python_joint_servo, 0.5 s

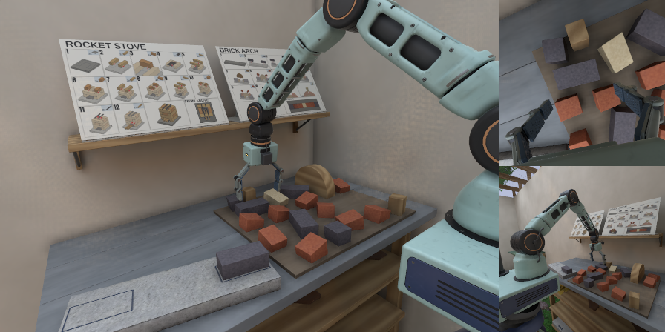R joints -5 45 2 89 -6 38 17, 627 55 884, 16 -2 -99, -12 -99 0, 132. Torso joints 367. Base. Camera -68 524 1222, 81 -51 -27, -54 -84 -5
arm.servo_j([-0.091, 0.777, 0.028, 1.546, -0.098, 0.663, 0.298])
arm.gripper.move(0.132)
torso.move(0.367)
base.move(0.000, 0.000, 0.000)

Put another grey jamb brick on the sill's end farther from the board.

arm.servo_j([-0.084, 0.924, 0.029, 1.359, -0.096, 0.703, 0.284])
